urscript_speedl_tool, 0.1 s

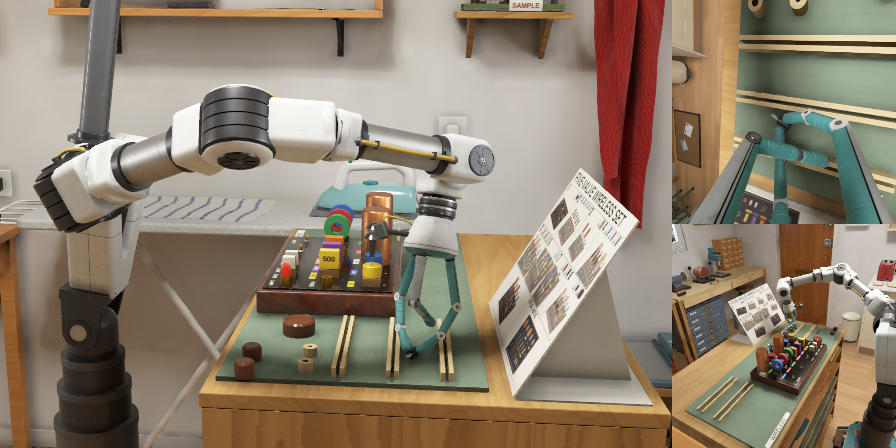R 126 499 1287, -16 94 -29, 46 33 83, 37, tips 0 53 154, 11 -2 198, -10 -2 198. Base. Camera 527, 0 23 97, 100 -1 0

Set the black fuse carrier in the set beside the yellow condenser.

speedl(in_tool([0.005, -0.030, -0.080, -0.14, 0.07, -0.03]), a=5)
rq_move(184)
set_thumb([0.000, 0.000, 0.000])
set_index([0.000, 0.000, 0.000])
set_middle([0.000, 0.000, 0.000])
set_base([0.000, 0.000, 0.00])
